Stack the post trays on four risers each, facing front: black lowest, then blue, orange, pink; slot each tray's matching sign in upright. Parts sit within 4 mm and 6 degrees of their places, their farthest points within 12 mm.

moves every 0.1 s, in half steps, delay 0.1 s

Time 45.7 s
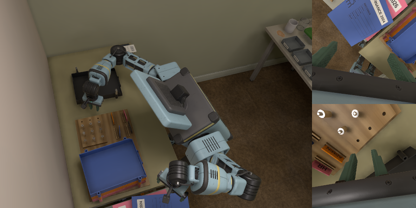C557 R436878483499600500403499526032e468828552 L539801337500600500422500562110e612772336

hold
hold
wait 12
R508500482
R516500461
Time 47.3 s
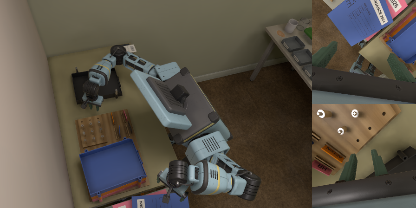C557 R436878483499600500403499526032e468828552 L539801337500600500422500562110e612772336

R526502439
R532508426
R524520442
R513526470498502499500
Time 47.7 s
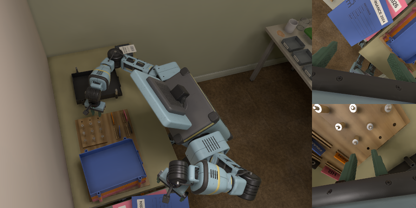C557 R441879471499600500403499526032e463829543 L539801337500600500422500562110e612772336

R506520490
hold
hold
hold
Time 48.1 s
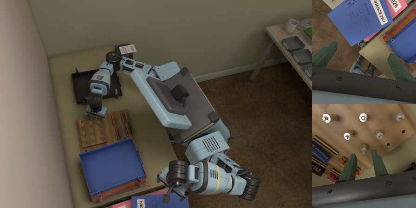C557 R443882467500600500404500527032e462831541 L539801337500600500422500562110e612772336

R498518499
R499540497e499508497
R501558498
R501562498
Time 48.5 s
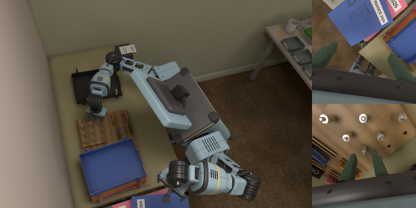C557 R443887466500600500404500526032e462832540 L539801337500600500422500562110e612772336

R500556500
R500540500
R500522500
hold
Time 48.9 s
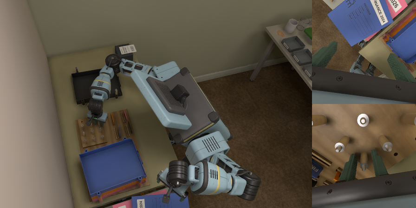C557 R443898466500600500404500527032e462837540 L539801337500600500422500562110e612772336

hold
R501498498500498500468
hold
hold
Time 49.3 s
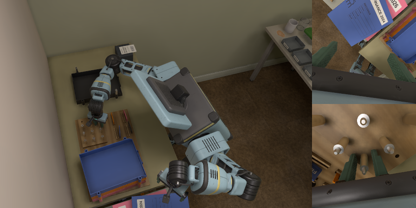C557 R443899466500600500403500526030e462837540 L539801337500600500422500562110e612772336

hold
hold
hold
R500484500
R498468503500502500500
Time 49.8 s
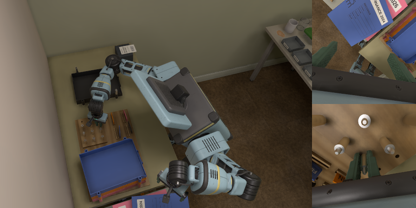C557 R443899466500600500403500526014e462837540 L539801337500600500422500562110e612772336

R489454515500506500500
R478448529501510498500
R461450551500516500500
R447458571500520500500e521476544
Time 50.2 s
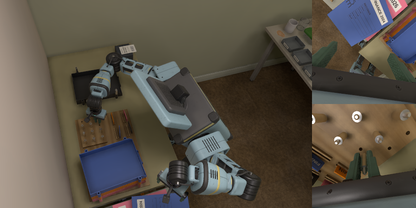C557 R440890469500600500404500530014e463834542 L539801336500600500422500562110e612772336

R438466582500524500500e522480543
R437470584500524500500e519486534
R437476584502524501500e520490533
R436480583502524501500
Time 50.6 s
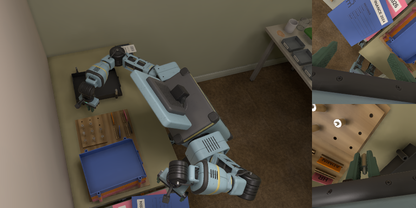C557 R428882486500600500411500545014e467830551 L539801337500600500422500562110e612772336

R437486581500522500500
R441492577500520500500
R457504558
R475514534502506501500
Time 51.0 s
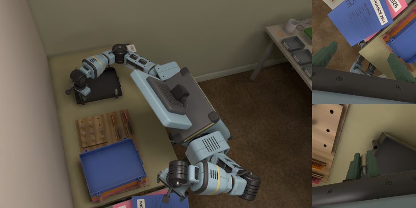C557 R415879503500600500419501559014e470829555 L539801337500600500422500562110e612772336

R490512513
R496504502
hold
hold
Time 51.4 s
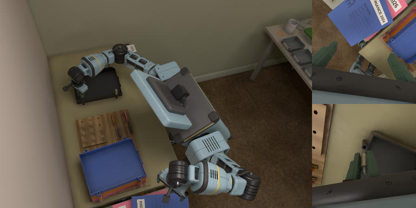C557 R411881508500600501421500561014e470830556 L539801337500600500422500562110e612772336

R498514499
R498530499
R497540501
R497542501
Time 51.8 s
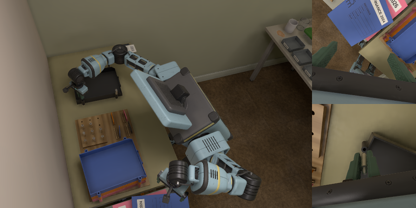C557 R411885508500600501421500561014e470831556 L539801337500600500422500562110e612772336

R500542500e500508500
R500540500e500506500
R500528500
R500518500
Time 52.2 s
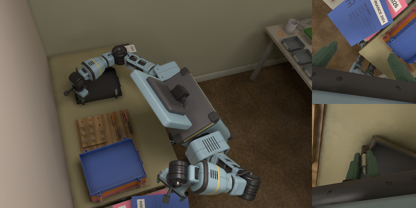C557 R411893508500600500421500561014e470833555 L539801337500600500422500562110e612772336

R500510500
R502506501
R502504501
hold
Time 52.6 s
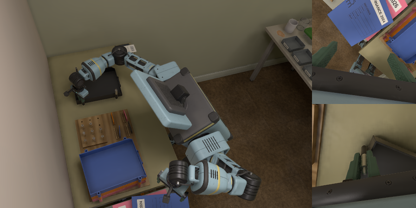C557 R411893508500600500421500561014e470833555 L539801337500600500422500562110e612772336

hold
R499504502500500500518
hold
hold
R500500500
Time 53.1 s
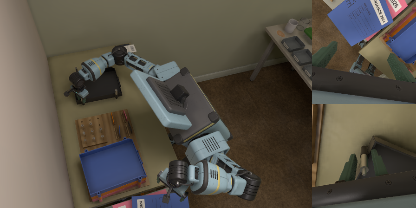C557 R411894508500600500421500561032e470833555 L539801337500600500422500562110e612772336

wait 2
R500496500 L500496500
R500484500e503502499 L502486501e504484505
R499468497e504500498 L502472501e507466508
R501458498499500502500e505490496 L502458501499500502500e506454510
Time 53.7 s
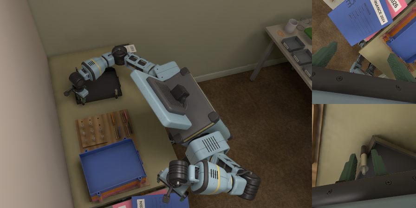C557 R411892508500600500421500561032e470833555 L539800337500600500422500562110e612771336

R500450500e505482496 L502448501e505450512
R500444500e503476495 L502446501e502448513
R500450500e504474493 L502452501500500500500e504452509
R500456500e504472493 L502456501e505452507
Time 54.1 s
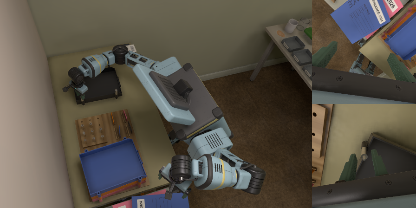C557 R411881508499600500421499561032e471830555 L540789337499600500422500562110e613760339

R500458500e504468493 L502458501499500502500e505452507
R498458499499500502500e506468494 L500458500e505452507
R498458499e507468492 L500460500e505452507
R500460500e508468491 L500462500e505450507
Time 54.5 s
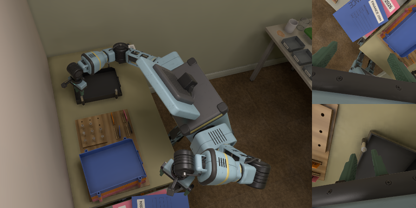C557 R410871508498600500421499561032e472823553 L540779337499600499422499562110e614750341

R502462501e507468488 L500462500e505450507
R501462498e508468486 L500460500e504448509
R500464500e509468484 L498460499e502448508
R503474499501500498500e511472481 L497470498e500450507
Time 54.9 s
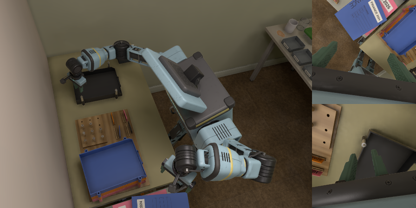C557 R410862508498600499421499561032e474816551 L540770337499600499422499562110e615739342

Re510482478 L495486497501500498500e498458503
R502506501502500497500 L493500496502500497500
R502510501 L493506496
hold
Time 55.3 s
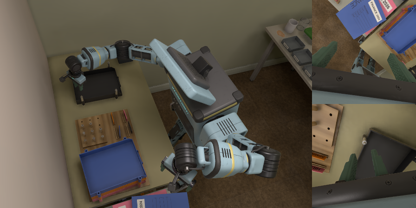C557 R411859508499600500421499561032e476812547 L539767337500600500422500562110e614730343

hold
Re501504498
hold
hold
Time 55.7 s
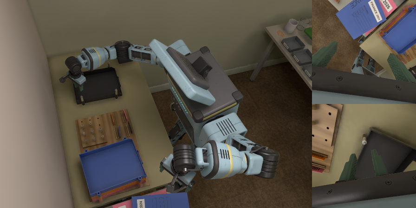C557 R411859508500600500421500561032e476813547 L539767336500600500422500562110e614730343

E498501
E481511
E453528
E426545
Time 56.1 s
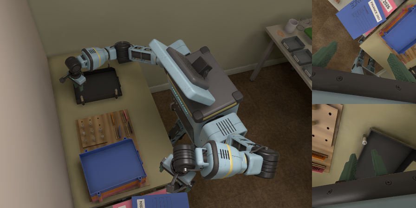C557 R411859508500600500421500561032e476813547 L539767336500600500422500562110e614730343

E416551
E430542
hold
hold
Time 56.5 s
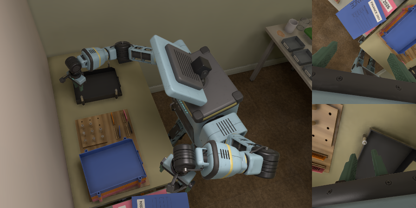C557 R411859508500600500421500561032e476813547 L539767336500600500422500562110e614730343

hold
hold
hold
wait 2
R508500483500502500500
